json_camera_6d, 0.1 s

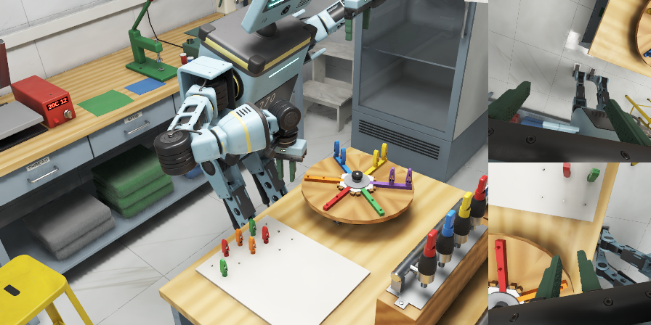R 125 40 1478, 8 82 57, -93 -15 35, 24. L 385 -448 1714, 8 83 56, -61 48 -62, 110. Base. Camera 1023, -8 -82 -56
{"right": {"position": [0.125, 0.040, 1.478], "rotation": [-0.371, 0.552, -0.747, -0.925, -0.149, 0.349], "gripper": 0.024}, "left": {"position": [0.385, -0.448, 1.714], "rotation": [0.785, 0.291, -0.547, -0.614, 0.484, -0.623], "gripper": 0.110}, "base": [0.000, 0.000, 0.000]}

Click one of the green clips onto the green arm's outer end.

{"right": {"position": [0.079, 0.075, 1.462], "rotation": [-0.555, 0.503, -0.662, -0.828, -0.261, 0.496], "gripper": 0.024}, "left": {"position": [0.385, -0.448, 1.714], "rotation": [0.785, 0.290, -0.547, -0.614, 0.485, -0.623], "gripper": 0.110}, "base": [0.000, 0.000, 0.000]}
